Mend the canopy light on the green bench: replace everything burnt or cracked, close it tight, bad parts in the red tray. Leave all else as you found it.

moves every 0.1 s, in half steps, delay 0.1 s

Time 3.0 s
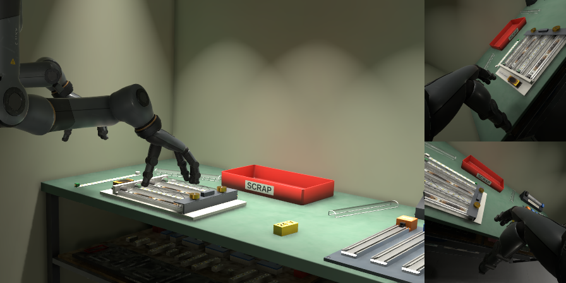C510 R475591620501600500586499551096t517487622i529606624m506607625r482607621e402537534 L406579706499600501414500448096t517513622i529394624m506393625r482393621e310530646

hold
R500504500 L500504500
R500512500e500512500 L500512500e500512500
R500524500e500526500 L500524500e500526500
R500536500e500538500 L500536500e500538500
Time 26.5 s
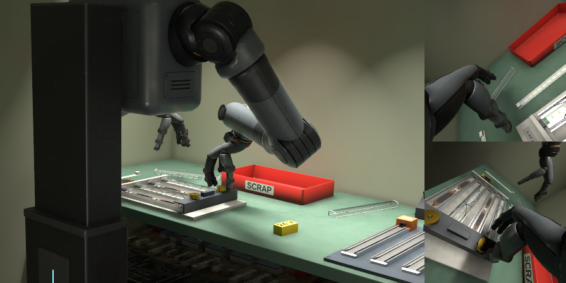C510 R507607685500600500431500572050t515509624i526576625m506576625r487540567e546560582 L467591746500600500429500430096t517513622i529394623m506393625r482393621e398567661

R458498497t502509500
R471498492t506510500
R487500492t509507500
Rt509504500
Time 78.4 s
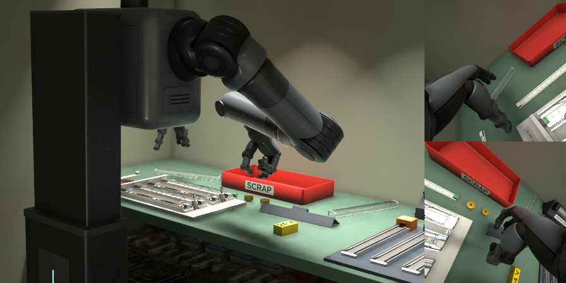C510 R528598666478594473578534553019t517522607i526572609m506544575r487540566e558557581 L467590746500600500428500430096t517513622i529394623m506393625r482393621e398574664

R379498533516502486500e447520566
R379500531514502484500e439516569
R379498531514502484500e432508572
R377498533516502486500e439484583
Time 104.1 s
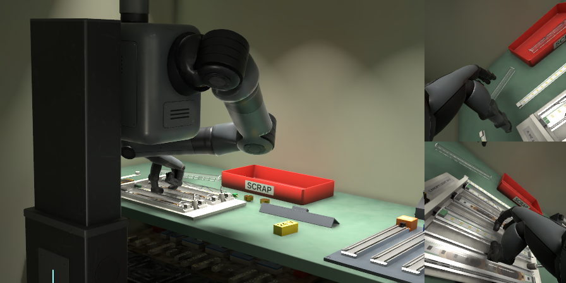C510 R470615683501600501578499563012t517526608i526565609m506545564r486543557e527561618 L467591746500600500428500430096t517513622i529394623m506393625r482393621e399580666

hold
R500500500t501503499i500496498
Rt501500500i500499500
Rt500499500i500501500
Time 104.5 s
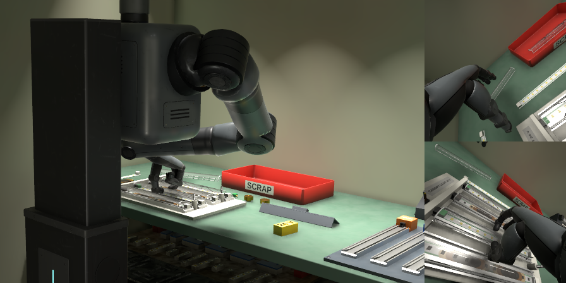C510 R470615683501600502578498563012t516526608i526565609m506545564r486543557e527561618 L467591746500600500428500430096t517513622i529394623m506393625r482393621e399580666

Rt500498500i500502500
Rt500497500i500503500
Rt500497500i500503500
Rt500496500i500505500m500500501r500500501
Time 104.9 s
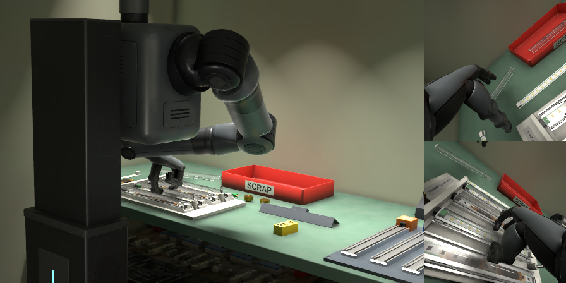C510 R470615683501600502578499563016t516524608i526568610m506545564r486543557e527561618 L467591746500600500428500430096t517513622i529394623m506393625r482393621e399580666

hold
Rt500497500
hold
R500496500
R500486500e503490504
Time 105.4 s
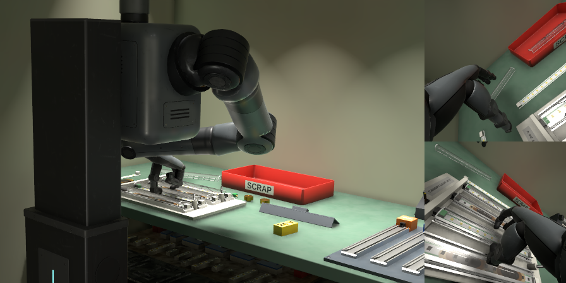C510 R470615683501600501578499563021t516520608i526572610m506545564r486543557e527561618 L467591746500600500428500430096t517513622i529394623m506393625r482393621e399580666

R504480502502498496500m500499501r500499501
R509480509507494493500t501501500m500499505r500498504
R512486518511490489500t501502500i500499500m500499507r500498506
R515490522514488486500m500499507r500499506
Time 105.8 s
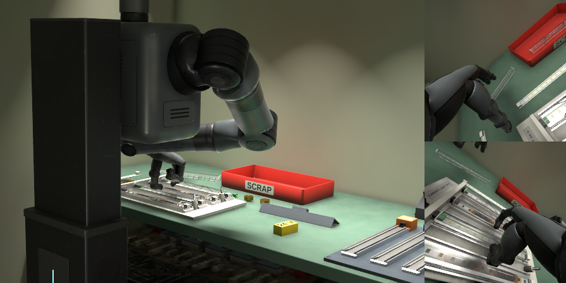C510 R471611684503600504576495565021t516520608i526572610m506544566r487541559e528558619 L467591746500600500428500430096t517513622i529394623m506393625r482393621e399580666

R514502518512490487500m500500505r500500505
R507514509507494493500m500500503
R502522502m500500502r500500502
R500526500
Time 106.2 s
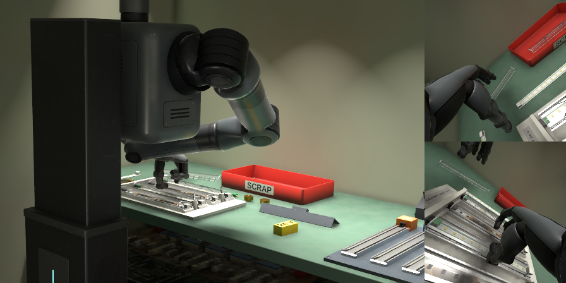C510 R474611688511599512571484569019t517522607i526571609m506544573r487540566e529556621 L467591746500600500428500430096t517513622i529394623m506393625r482393621e399580666

R502532500
R504536502
R506536503t501496505
Rt501495506
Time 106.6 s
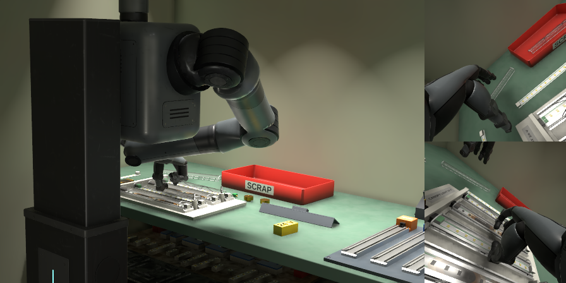C510 R473613687509599513570484569015t516525603i526571609m506543574r487540566e529557620 L467590745500600501428501430096t517513622i529394623m506393625r482393621e399580666

R509534505t502493507
Rt502492508
Rt502491508
Rt502491509
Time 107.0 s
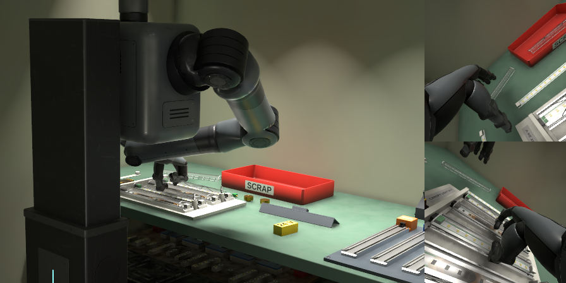C510 R473613687509599513570485569015t517525603i526571609m506543574r487540566e529557620 L467590745500600501428501430096t517513622i529394623m506393625r482393621e399580666

Rt502490509
hold
Rt503489509
R506534503
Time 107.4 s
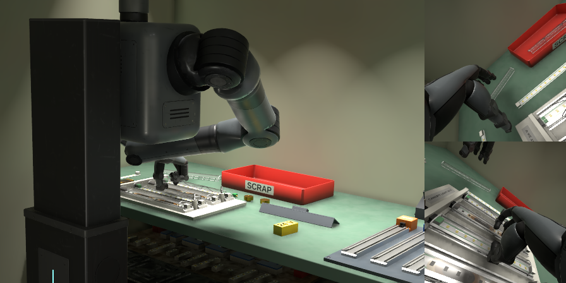C510 R473612687508599513570485569017t517524605i526571609m506543574r487540566e530557620 L467590745500600501428501430096t517513622i529394623m506393625r482393621e399580666

R506526503t503489509e493500505
R504514502t502489508
R503498504t502489507
R502490502t501490505
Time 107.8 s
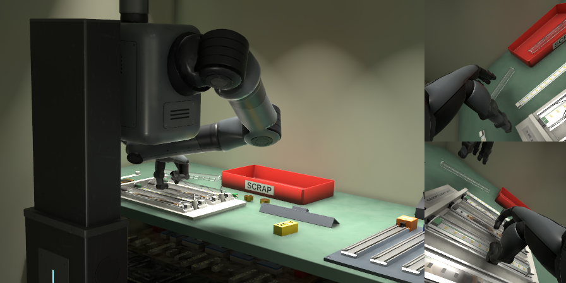C510 R474611687509599512570485569018t518522608i526571609m506543574r487540566e530556621 L467590746500600500428501430096t517513622i529394623m506393625r482393621e399580666

R500484500
R500486498t499496500
R500492498t498505496
Rt498508495
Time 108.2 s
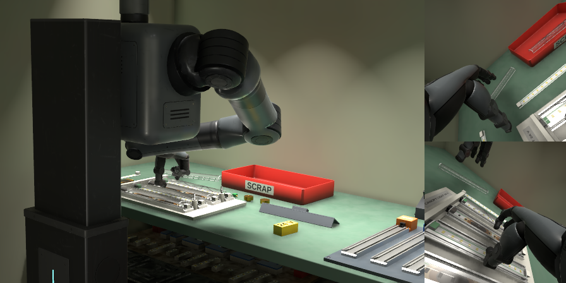C510 R474608688510599512571484569028t519513613i526571609m506543574r487540566e531555621 L467591746500600500428500430096t517513622i529394623m506393625r482393621e399580666

Rt499508496
hold
Rt500502499
hold
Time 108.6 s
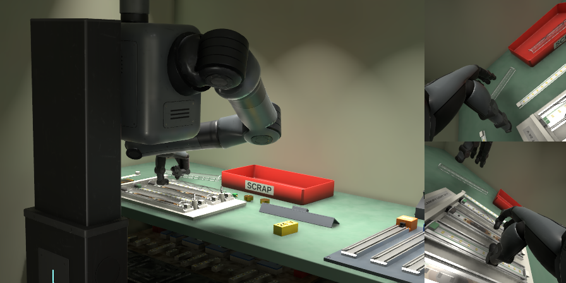C510 R474608688511599512571484569020t517521608i526571609m506543574r487540566e530555621 L467591746500600500428500430096t517513622i529394623m506393625r482393621e399580666

hold
hold
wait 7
R495498493498506502500i500501500
R490496487493512505500e486504502
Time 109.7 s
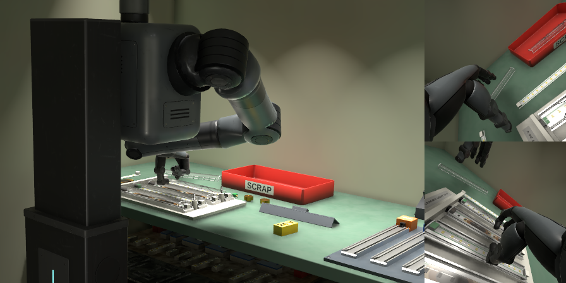C510 R474608688511599512571484569019t517521608i526571609m506543574r487540566e530555621 L467591746500600500428500430096t517513622i529394623m506393625r482393621e399580666

R482494480487520508500e479498509
R477494477483524510500e474496513
R480494479485522508500e478496511
R486496484491516507500e487494508
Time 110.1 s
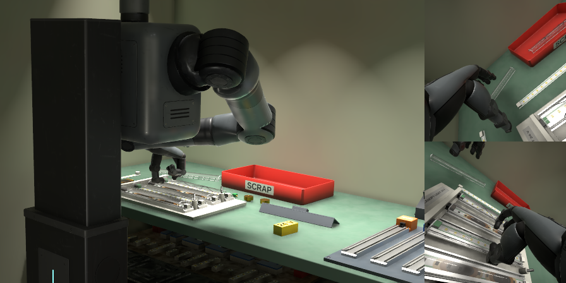C510 R471607684506600503580493560019t517521608i526572610m506543574r487540566e526555622 L467591746500600500428500430096t517513622i529394623m506393625r482393621e399580666

R493498493496508503500
hold
hold
hold
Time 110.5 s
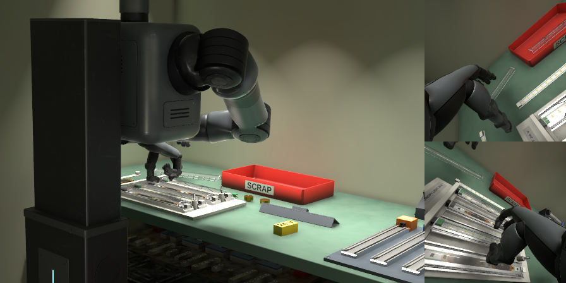C510 R469607682503600498584498554019t517521608i526572610m506543574r487540566e524555624 L467591746500600500428500430096t517513622i529394623m506393625r482393621e399580666

hold
R502508500500498500500
R502516500e505490505
R504526501e507480511
R502530502500498500500e502478512
R500528502e501484510
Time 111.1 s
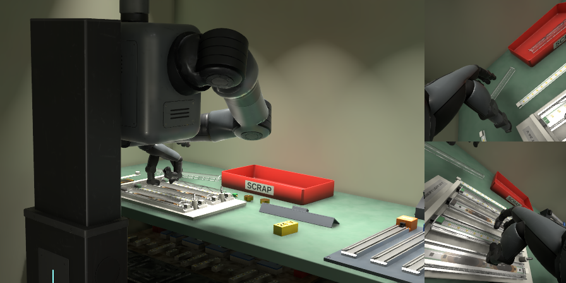C510 R469610682503600498584498555019t517521608i526572610m506543574r487540566e525553625 L467591746500600500428500430096t517513622i529394623m506393625r482393621e399580666

R500526500e497490508
R500522498e498496504
R500516498
R502516498t500499500
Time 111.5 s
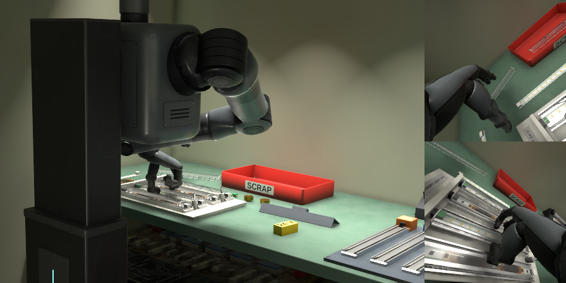C510 R469615682503600498583498555019t517522608i526572610m506543574r487540566e525550626 L467590746500600500428500430096t517513622i529394623m506393625r482393621e399580666

hold
hold
Rt501505500i500494499
hold
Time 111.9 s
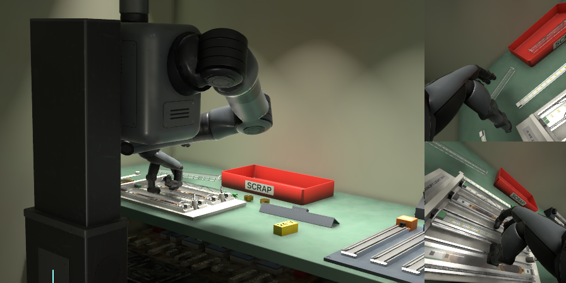C510 R469615682502600498583500555020t516521607i526572610m506543574r487540566e525550626 L467591746500600500428500430096t517513622i529394623m506393625r482393621e399580666

hold
Rt501504500i500495500
Ri500495500
Rt501504500i500495500
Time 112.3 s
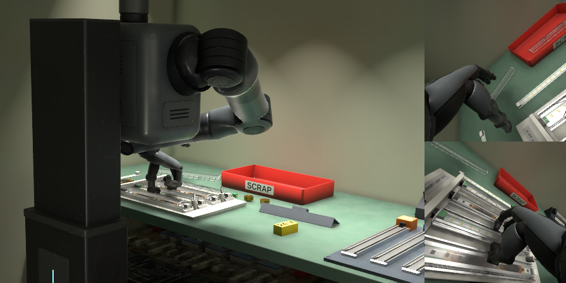C510 R469615682501600497583500555015t517523607i526566609m506543574r487540566e525550626 L467590746500600500428501430096t517513622i529394623m506393625r482393621e399580666

Rt501505500i500499500
Rt501503499i500498499
Rt501507498i499493497m500500498r500500498
Rt501511496i499489495m500500497r500500497
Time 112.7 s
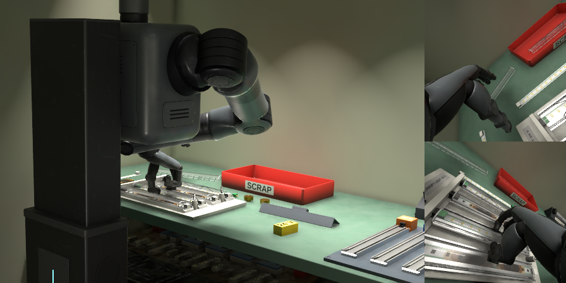C510 R469615682502600498583500555013t517524608i525564609m506543574r487540566e525550626 L467590746500600500428501430096t517513622i529394623m506393625r482393621e399580666

Ri499488494
Rt502512495i499487494m500500497r500500497
R504512499m500500497r500500497
R504508499m500500497
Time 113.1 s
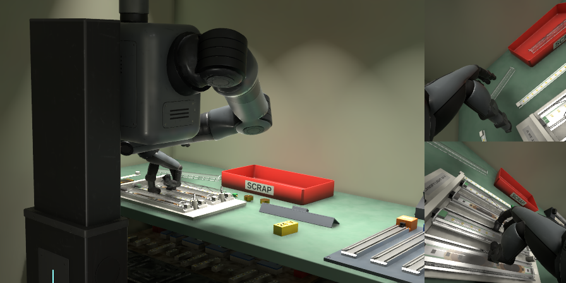C510 R469615682502600498583500555012t517525608i525564609m506543571r487540563e525550626 L467590746500600500428501430096t517513622i529394623m506393625r482393621e399580666

R504500499m500500497r500500497
R504492499
R504484499m500500497r500501497
R502478498e503482508
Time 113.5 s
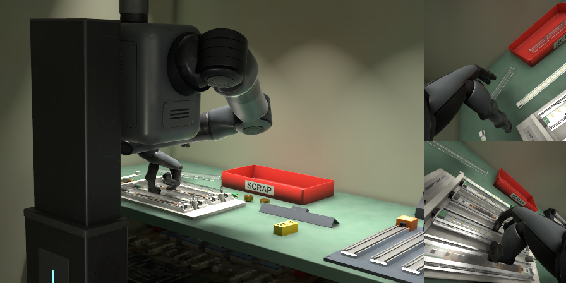C510 R469615682503600497583499555012t516525609i525564610m506544568r487540560e525550626 L467591746500600500428500430096t517513622i529394623m506393625r482393621e399580666

R500472500e504470515
R498464500i499486493m500501498r500501499e506460517
R500462500e506460517
R500468500e504466513
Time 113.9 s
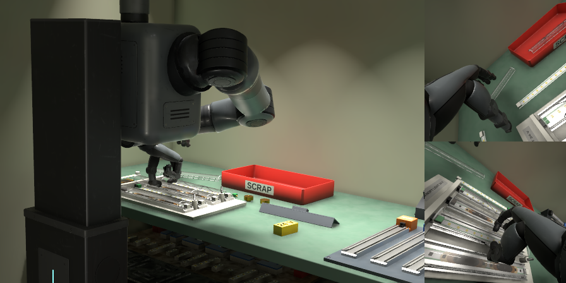C510 R469609682503600498583498555012t517525608i525564610m506544565r487542558e526544629 L467590746500600500428500430096t517513622i529394623m506393625r482393621e399580666

R500478500e503478508
hold
hold
hold
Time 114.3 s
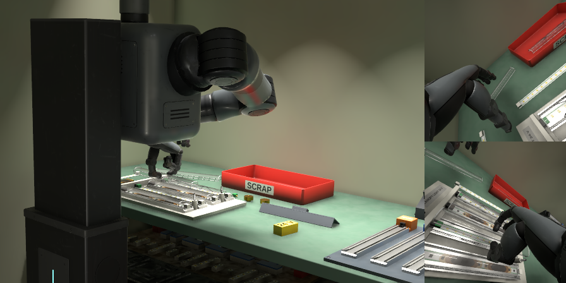C510 R469604682503600498583498555012t517525609i525564610m506545564r487542557e527539631 L467591746500600500428500430096t517513622i529394623m506393625r482393621e399580666

hold
hold
R503504504498496500500e502490502
R507512509498494500500e503484504
R505528507498494500500e500494502
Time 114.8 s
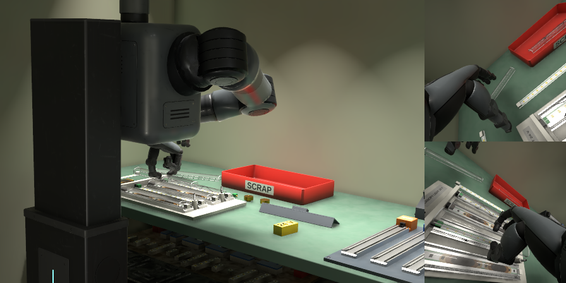C510 R469604682503600498583499556012t517525609i525564610m506545564r487542557e527539631 L467590746500600500428500430096t517513622i529394623m506393625r482393621e399580666

R502540502e494508499
R500536500
R500524498
R500512498
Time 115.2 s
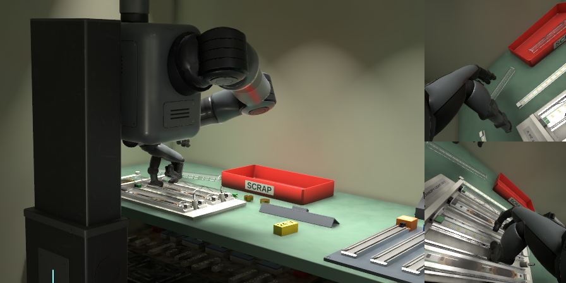C510 R470611683504600497581499558012t517525609i525564610m506545564r487542557e526539631 L467591746500600500428500430096t517513622i529394623m506393625r482393621e399580666

hold
hold
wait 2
R500500500498500504500
R500502502495500505500
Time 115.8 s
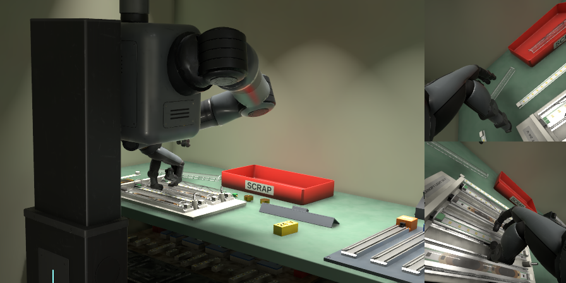C510 R470612683503600497581499558012t517525609i525564610m506545564r487542557e526540631 L467591746500600500428500430096t517513622i529394623m506393625r482393621e399580666

R501502504489500509500
R505502505486500512500
R505504505486500512500
R502504502491500509500
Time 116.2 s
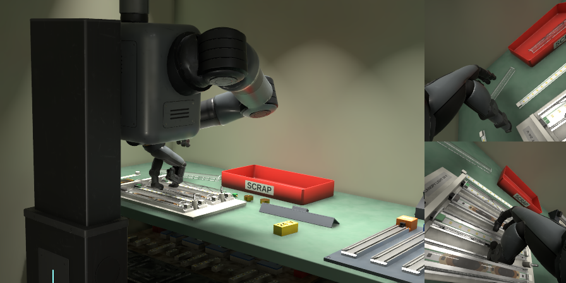C510 R470613684496599489581510558012t517525609i525564610m506545564r487542557e528540630 L467591746500600500428500430096t517513622i529394623m506393625r482393621e399580666

R500506500
R500508500
R500510500
R500512500
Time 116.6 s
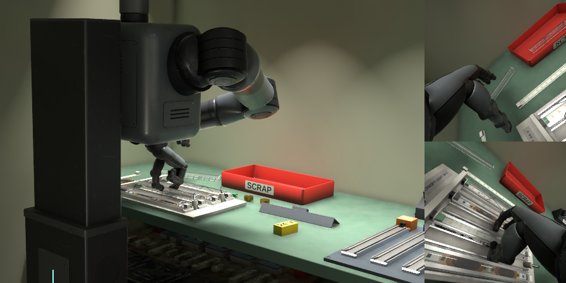C510 R470614684493599486580513558012t517525609i525564610m506545564r487542557e529541630 L467590746500600500428500430096t517513622i529394623m506393625r482393621e399580666

R500512500
hold
hold
R502504500
R500502498
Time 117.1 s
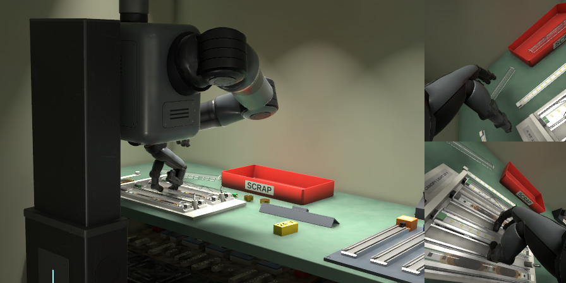C510 R470614684494599487581513558012t517525609i525563610m506545564r487542557e528541630 L467590746500600500428501430096t517513622i529394623m506393625r482393621e399580666

R496502498
R494502497
R492500499500500500500
R492500501
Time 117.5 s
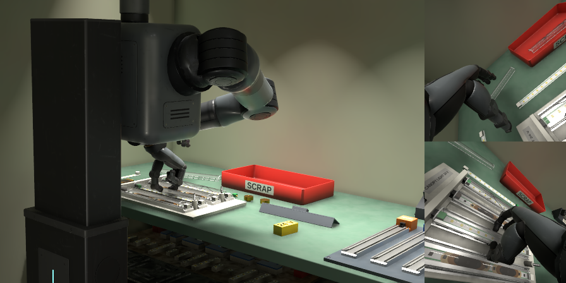C510 R470615683494599486581513558012t517525609i525564610m506545564r487542557e528542630 L467591746500600500428500430096t517513622i529394623m506393625r482393621e399580666

R496500499502500498500
R501500494504500497500
R505502491
R507502489502500496500
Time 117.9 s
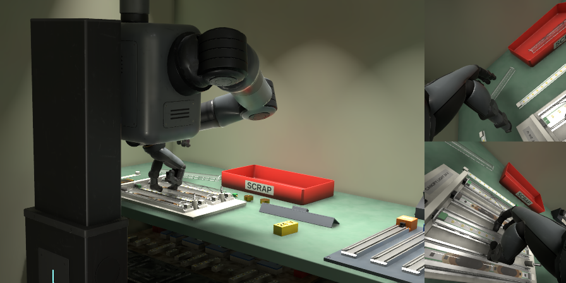C510 R470615684495599488581511558012t517525609i525564610m506545564r487542557e527542630 L467591747500600500428500430096t517513622i529394623m506393625r482393621e399580666

R503500492504500497500t500511495r500501499
R499500494507500493500
R497500496509500491500
R496500498509500491500
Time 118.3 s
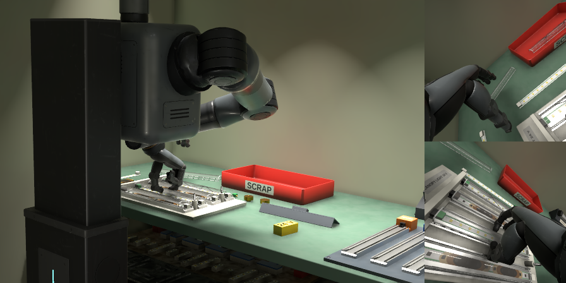C510 R470615683498600492581506558012t517525609i525564610m506545564r486543556e527542630 L467591747500600500428500430096t517513622i529394623m506393625r482393621e399580666

R496500498
hold
Re498492504
hold
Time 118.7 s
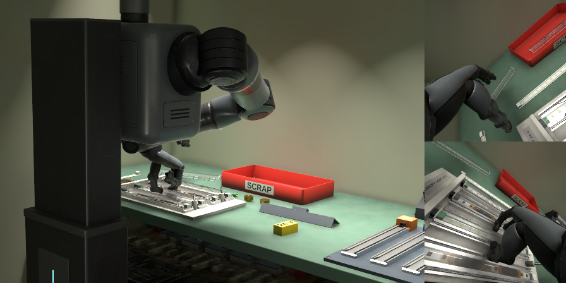C510 R470615683502600496581501558012t517525609i525564610m506545564r486543556e526542630 L467591746500600500428500430096t517513622i529394623m506393625r482393621e399580666

R498500498
Rt500509496i499490494
Rt500503499i500496498
Rt500499500i500501500
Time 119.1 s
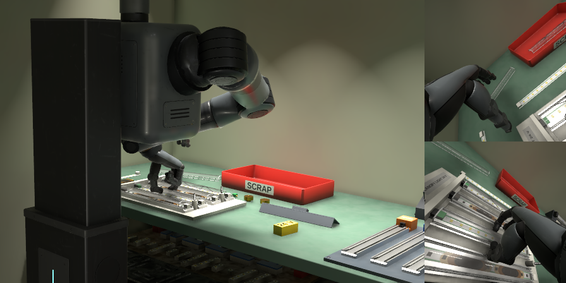C510 R470615683502600496581501558012t517525609i525564610m506545564r486543556e526541631 L467591746500600500428500430096t517513622i529394623m506393625r482393621e399580666

Rt500498500i500501500
Rt500497500i500502500
Rt500497500i500502500
Rt501495500i501507499m500500502r500499502
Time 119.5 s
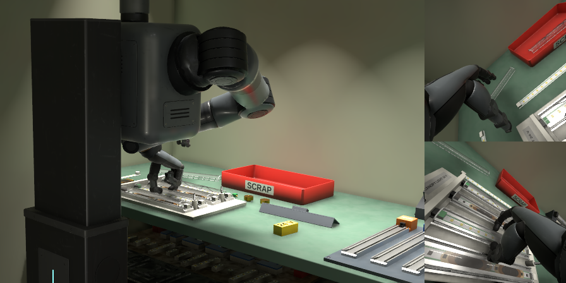C510 R470615683502600496581501558015t516524608i526566611m506545564r486543556e526541631 L467591746500600500428500430096t517513622i529394623m506393625r482393621e399580666

Rt501497500m500499505r500499505
Rt501499499i501504499m500499507r500499505
Ri500500499m500499507r500499505
R500498500m500500506r500499505
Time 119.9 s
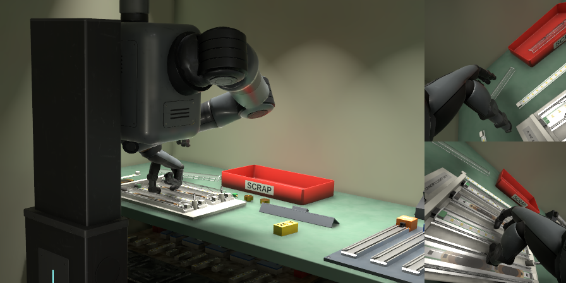C510 R470615683502600496581501558021t517520608i526572609m506544569r487542560e526541631 L467591746500600500428500430096t517513622i529394623m506393625r482393621e399580666

R500490500r500499504
R502480502502498498500r500499503
R507478507507494495500t500501500r500499502
R511482511513488492500
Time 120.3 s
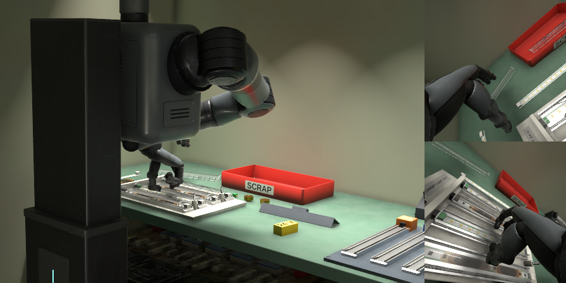C510 R470613683503600496581500559020t517521607i526571609m506543574r487541565e526540631 L467591746500600500428500430096t517513622i529394623m506393625r482393621e399580666

R516490516519482490500e514494498
R518498518519482490500e515498496
R513508512513488492500e509504495
R505516507509492495500e503514494
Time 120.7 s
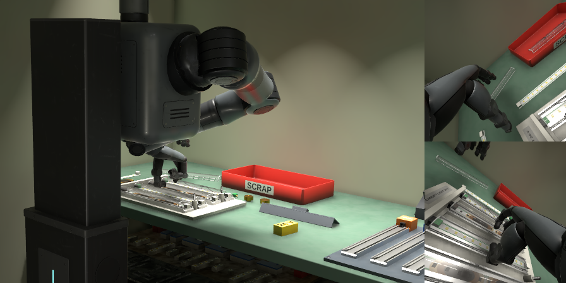C510 R473610687509599509574487567019t517521607i526571609m506544574r487540567e529538631 L467591746500600500428500430096t517513622i529394623m506393625r482393621e399580666

R502522502e499524492
R502524500e497526490
R504530501e495528489
R504534502e495528489
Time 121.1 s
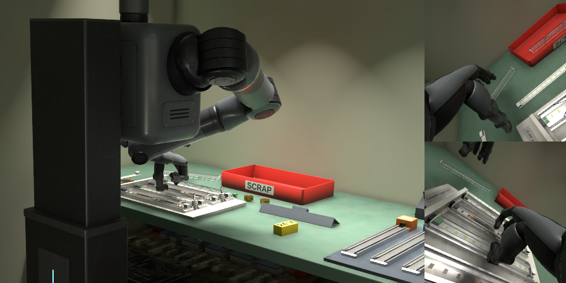C510 R473613688511599513571483569017t517523605i526571609m506544574r487540567e529541629 L467590746500600500428501430096t517513622i529394623m506393625r482393621e399580666

Rt500497504
Rt501495506
Rt501494507
hold
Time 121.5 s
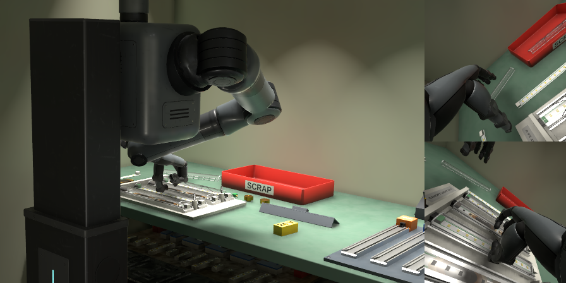C510 R473614687509599513571484569016t516525603i526571609m506544574r487540567e529544628 L467590746500600501428501430096t517513622i529394623m506393625r482393621e399580666

Rt502493508
R508530503t502492508
hold
Rt502491508
R506530503t502490508
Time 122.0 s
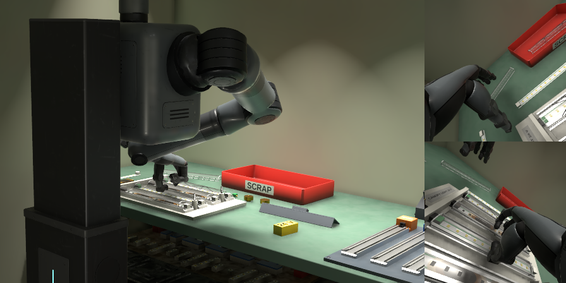C510 R473613687509599513571484569016t517524604i526571609m506544574r487540567e530544628 L467590745500600501428501430096t517513622i529394623m506393625r482393621e399580666

R506524503t502490509
R506514503t502490508
R506500503t502489507
R502486500
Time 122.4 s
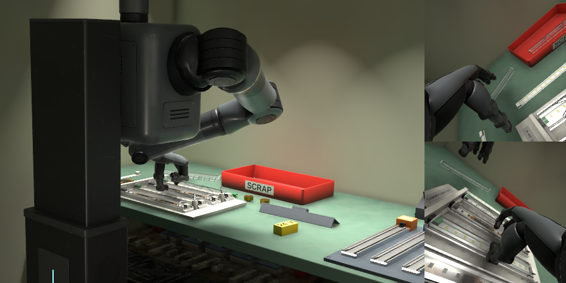C510 R474612688509599513571485569018t518522608i526571609m506544574r487540567e530544628 L467590746500600500428501430096t517513622i529394623m506393625r482393621e399580666

R498480498
R498478498t499496501
R500486498t498506496
Rt498508495
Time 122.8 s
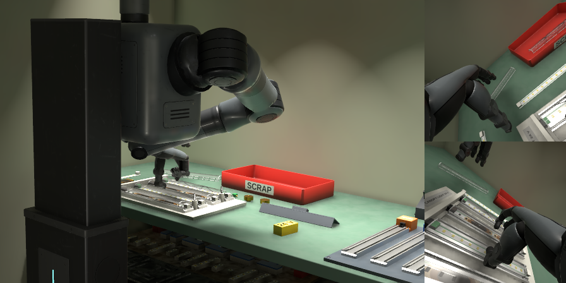C510 R474609688511599513571484569028t519513613i526571609m506544574r487540567e531543628 L467591747500600500428500430096t517513622i529394623m506393625r482393621e399580666

hold
hold
hold
Rt500501499
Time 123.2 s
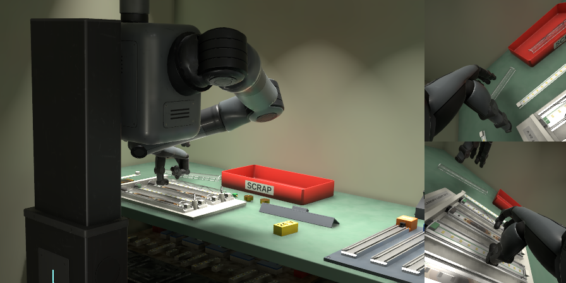C510 R474608688511599513571483569020t517521608i526571609m506544574r487540567e531542628 L467591746500600500428500430096t517513622i529394623m506393625r482393621e399580666

R500502498e496490501 L500502498e499490496
Re494484499 Le499482492
Re492482499 Le499476490
Re492482497 Le500474488
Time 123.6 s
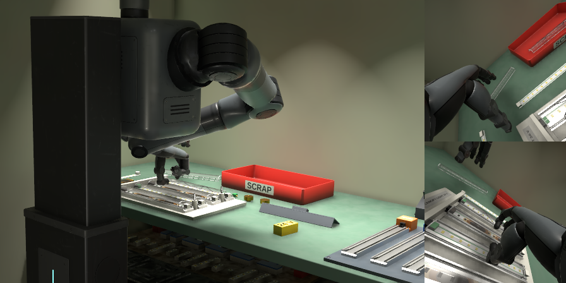C510 R474608688511599513571483569019t517522607i526571609m506544574r487540567e530540628 L467591746500600500428500430096t517513622i529394623m506393625r482393621e398578666

Re490478497 Le500470488
Re488476496 Le498468486
Re488476496 Le498466486
Re486476496 Le500466488
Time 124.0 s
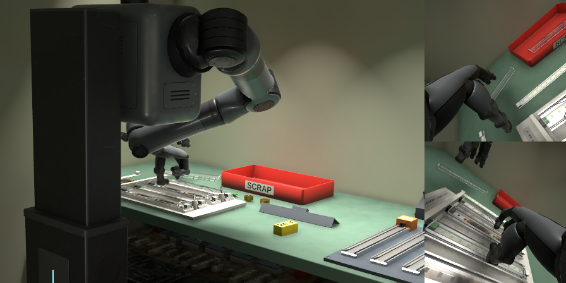C510 R474608688511599513571483569019t517522607i526571609m506544574r487540567e528536628 L467591746500600500428500431096t517513622i529394623m506393625r482393621e398572663

Re486476496 Le500466488
R500500500e488478496 Le502468488
Re488482496 L500500498e501472490
Re490484497 Le501476494
